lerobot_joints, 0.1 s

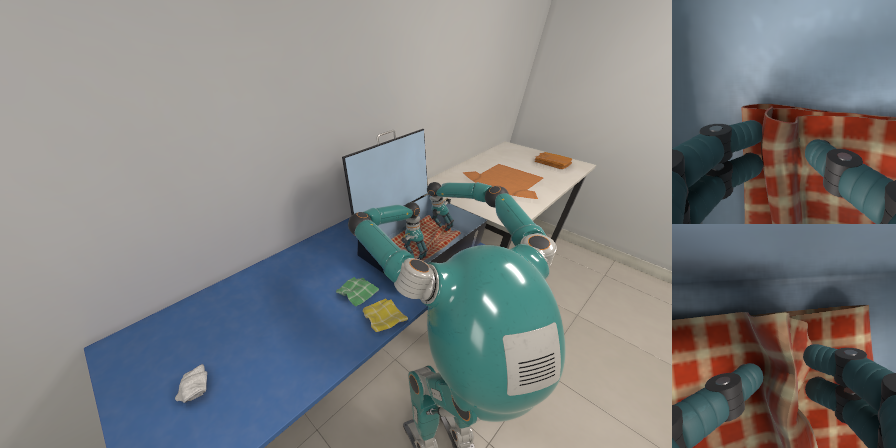R joints 123 44 -105 57 -79 91 12, 633 -242 40, -12 -34 -93, -90 -36 24, 26, tips 0 -22 145, 12 20 147, -12 21 146. L joints 116 44 -84 94 -72 78 97, 458 7 33, -22 -11 -97, 88 41 -25, 26, tips 0 22 145, 12 -21 146, -12 -21 146. Torso joints 365. Base. Camera -578 661 1011, 80 -21 -56, -26 -97 -1
{"right_j1.pos": 122.9, "right_j2.pos": 43.8, "right_j3.pos": -105.1, "right_j4.pos": 56.6, "right_j5.pos": -78.6, "right_j6.pos": 90.8, "right_j7.pos": 11.8, "right_grip.pos": 20, "right_thumb_x.pos": 0.0, "right_thumb_y.pos": -22.1, "right_thumb_z.pos": 145.2, "right_index_x.pos": 11.5, "right_index_y.pos": 20.3, "right_index_z.pos": 146.8, "right_middle_x.pos": -11.5, "right_middle_y.pos": 21.1, "right_middle_z.pos": 146.4, "left_j1.pos": 116.2, "left_j2.pos": 44.4, "left_j3.pos": -84.1, "left_j4.pos": 94.4, "left_j5.pos": -71.9, "left_j6.pos": 78.1, "left_j7.pos": 97.4, "left_grip.pos": 21, "left_thumb_x.pos": 0.0, "left_thumb_y.pos": 22.2, "left_thumb_z.pos": 145.4, "left_index_x.pos": 11.5, "left_index_y.pos": -20.9, "left_index_z.pos": 146.5, "left_middle_x.pos": -11.5, "left_middle_y.pos": -21.0, "left_middle_z.pos": 146.4, "t1.pos": 365.5, "forward.pos": 0.0, "left.pos": 0.0, "turn_left.pos": 0.0}

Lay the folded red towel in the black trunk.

{"right_j1.pos": 123.1, "right_j2.pos": 44.9, "right_j3.pos": -105.1, "right_j4.pos": 58.7, "right_j5.pos": -78.8, "right_j6.pos": 90.2, "right_j7.pos": 12.9, "right_grip.pos": 20, "right_thumb_x.pos": 0.0, "right_thumb_y.pos": -22.3, "right_thumb_z.pos": 145.2, "right_index_x.pos": 11.5, "right_index_y.pos": 20.5, "right_index_z.pos": 146.8, "right_middle_x.pos": -11.5, "right_middle_y.pos": 21.4, "right_middle_z.pos": 146.4, "left_j1.pos": 116.5, "left_j2.pos": 44.5, "left_j3.pos": -84.1, "left_j4.pos": 95.3, "left_j5.pos": -72.2, "left_j6.pos": 77.8, "left_j7.pos": 98.4, "left_grip.pos": 21, "left_thumb_x.pos": 0.0, "left_thumb_y.pos": 22.4, "left_thumb_z.pos": 145.4, "left_index_x.pos": 11.5, "left_index_y.pos": -21.2, "left_index_z.pos": 146.4, "left_middle_x.pos": -11.5, "left_middle_y.pos": -21.5, "left_middle_z.pos": 146.3, "t1.pos": 365.5, "forward.pos": 0.1, "left.pos": 0.0, "turn_left.pos": 0.0}
